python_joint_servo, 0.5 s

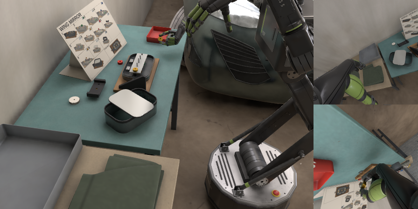R joints 29 83 -59 105 -94 4 44, 512 -407 903, 99 -11 -11, 0 71 -70, 10, tips 15 29 124, 15 64 125, 7 44 66, -10 42 58, -22 41 53. L joints 126 55 -68 75 84 -110 19, 459 381 1354, 0 0 -100, -100 0 0, 96, tips 15 12 123, 21 -106 124, 4 -106 125, -13 -107 122, -28 -104 102. Torso joints 431. Base. Camera 687 1237 1791, -7 -77 -63, -100 9 1
right.servo_j([0.512, 1.457, -1.037, 1.825, -1.633, 0.066, 0.764])
right.gripper.move(0.010)
right.move_thumb(0.015, 0.029, 0.124)
right.move_index(0.015, 0.064, 0.125)
right.move_middle(0.007, 0.044, 0.066)
right.move_ring(-0.010, 0.042, 0.058)
right.move_little(-0.022, 0.041, 0.053)
left.servo_j([2.192, 0.955, -1.190, 1.308, 1.460, -1.915, 0.332])
left.gripper.move(0.096)
left.move_thumb(0.015, 0.012, 0.123)
left.move_index(0.021, -0.106, 0.124)
left.move_middle(0.004, -0.106, 0.125)
left.move_ring(-0.013, -0.107, 0.122)
left.move_little(-0.028, -0.104, 0.102)
torso.move(0.431)
base.move(0.000, 0.000, 0.000)

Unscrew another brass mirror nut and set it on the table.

right.servo_j([0.577, 1.432, -1.008, 1.814, -1.864, 0.320, 0.660])
right.gripper.move(0.000)
right.move_thumb(0.015, 0.035, 0.123)
right.move_index(0.016, 0.058, 0.124)
right.move_middle(0.006, 0.044, 0.066)
right.move_ring(-0.010, 0.041, 0.059)
right.move_little(-0.021, 0.041, 0.053)
